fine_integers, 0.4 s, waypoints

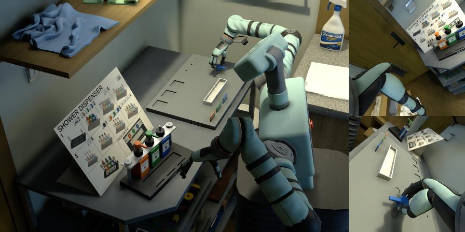R 327 -603 59, 1 0 -100, 73 68 0, 19, tips 13 25 104, 20 56 105, 5 57 105. L 302 382 316, 0 0 -100, -100 0 0, 81, tips 13 10 103, 18 -89 104, 3 -90 105. Base. Camera 203 1410 1329, 13 -78 -61, -99 -15 -2
32746,-60258,5919,12549,28732,-6,1860,1323,2507,10391,2045,5598,10485,519,5657,10498,30174,38182,31614,22222,-22200,-34,8060,1268,1032,10331,1784,-8904,10426,341,-8953,10525,0,0,0

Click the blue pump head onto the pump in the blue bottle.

35054,-52222,8031,12962,28586,-7,347,1573,5346,9085,1776,4117,9985,434,4051,9795,30156,38179,31545,22211,-22192,-19,8060,1267,1031,10331,1784,-8904,10426,341,-8953,10525,-4,2,1
